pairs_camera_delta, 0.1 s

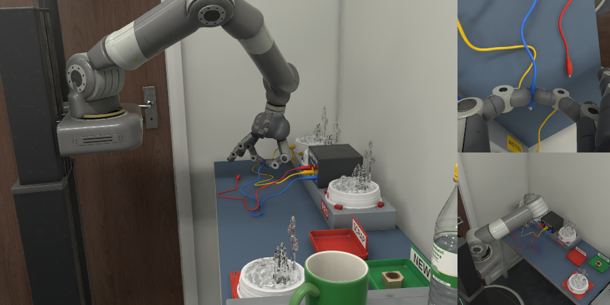R 111 37 1446, -14 89 43, -88 -32 36, 2, tips 0 -16 157, 30 101 174, 0 10 159, -30 96 176. Camera 1303, -4 -96 -28

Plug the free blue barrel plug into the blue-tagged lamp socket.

position x=+7 y=-5 z=-2 rotation rx=+0.9 ry=+7.7 rz=+3.8 grip=-2 thumb thumb_x=+0 thumb_y=+20 thumb_z=-13 index index_x=+0 index_y=-1 index_z=+0 middle middle_x=+0 middle_y=-32 middle_z=-26 ring ring_x=+0 ring_y=+0 ring_z=+0
